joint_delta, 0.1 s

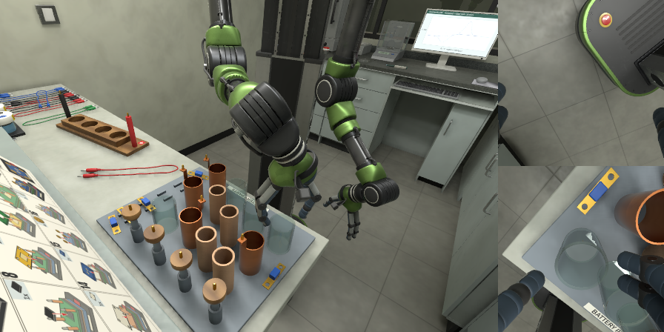R joints -34 31 67 40 -94 98, 522 160 961, 0 0 -100, 51 -86 0, 65, tips 0 -42 146, 12 40 147, -12 40 147. L joints 46 -12 69 -1 -106 0, 166 316 674, -11 -10 -99, -69 -71 15, 126, tips 0 75 145, 12 -74 147, -12 -74 147. Torso joints 733. Base. Camera 915 205 1337, -79 -26 -56, -35 93 6

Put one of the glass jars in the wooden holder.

R500499480499517487499t500502500i500498500m500498500 B500500500
